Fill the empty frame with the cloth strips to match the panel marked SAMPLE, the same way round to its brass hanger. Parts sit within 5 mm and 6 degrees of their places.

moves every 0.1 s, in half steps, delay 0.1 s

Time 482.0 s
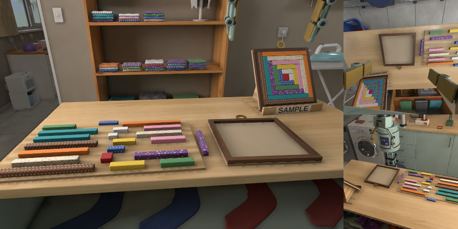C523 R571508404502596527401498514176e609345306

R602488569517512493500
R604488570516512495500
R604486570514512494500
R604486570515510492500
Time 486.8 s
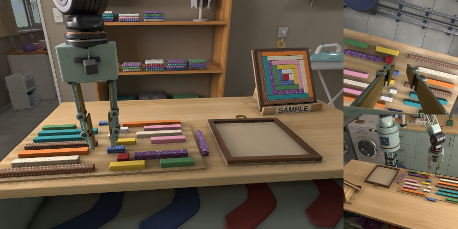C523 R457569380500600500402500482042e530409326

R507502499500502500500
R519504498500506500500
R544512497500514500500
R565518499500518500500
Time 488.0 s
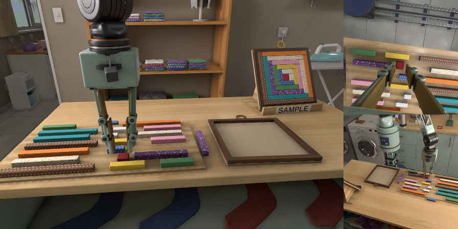C523 R469572380500600500400500494036e535404328

R500510500500502500500
R500512500
R500512500
R500512500
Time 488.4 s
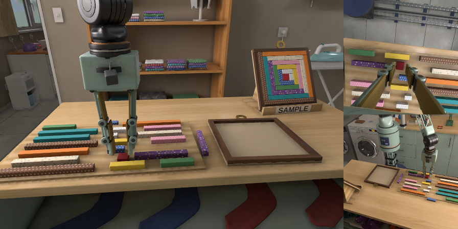C523 R469574380500600500400500495035e534406329

R500512500
R500512500
R500512500
R500512500
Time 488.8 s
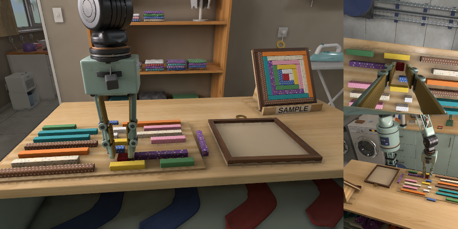C523 R469577380500600500400500495036e533408329

R500510500
R500510500
R500512500
R500508500
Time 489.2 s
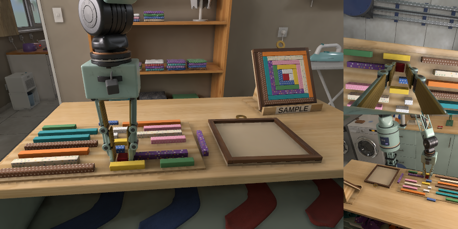C523 R469579380500600500400500495036e533409330

hold
R500500500
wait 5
R500500500500500500485
hold
hold
hold
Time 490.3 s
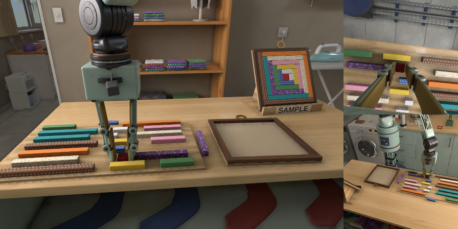C523 R469579380500600500400500495032e533409330

hold
hold
R500494500
R500482500
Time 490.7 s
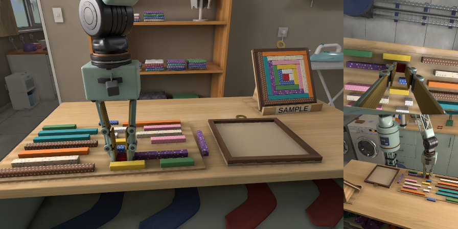C523 R469579380500600500400500495028e533409330

R504468500
R512456504
R533456510
R568464521498502499500
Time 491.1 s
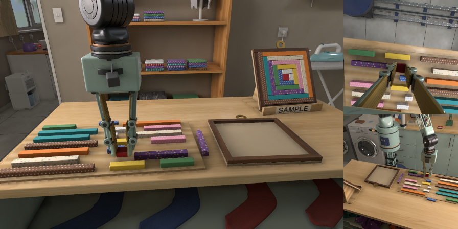C523 R471572380500600501400500495028e537402328

R599474530
R617484534
R623492535
R623498535
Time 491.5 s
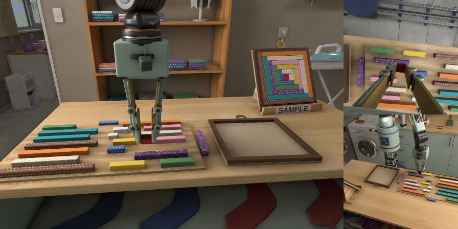C523 R492567387498600500400498495028e551392334

R623500535
R623500535
R623500535
R623500535
